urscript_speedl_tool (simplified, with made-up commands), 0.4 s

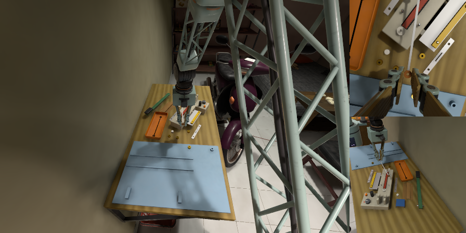R 53 620 624, 2 100 2, 100 -2 0, 17. Camera 760, 0 68 74, 100 0 0

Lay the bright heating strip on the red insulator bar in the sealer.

speedl(in_tool([0.200, -0.071, 0.045, -0.01, 0.03, 0.91]), a=5)
rq_move(255)
